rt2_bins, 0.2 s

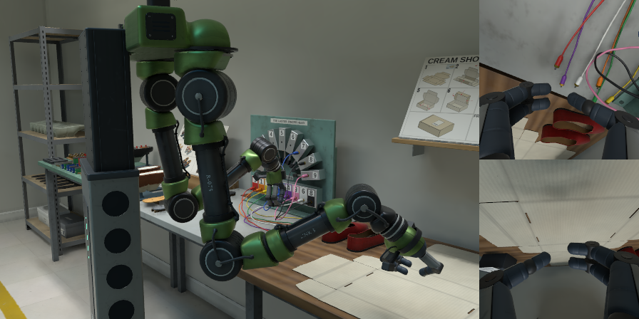R 516 -440 124, 55 20 -81, -35 94 0, 23, tips 0 -20 130, 12 20 130, -12 20 130. L 515 225 117, 11 -7 -99, 77 63 4, 22, tips 0 20 129, 12 -19 131, -12 -19 130. Base. Camera -255 -1171 564, 40 90 -17, 92 -40 -1

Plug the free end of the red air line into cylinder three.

0 128 128 128 128 128 128 209 128 128 128 128 128 128 128 128 128 124 135 107 110 133 109 210 128 128 128 128 128 128 128 128 128 128 128 128
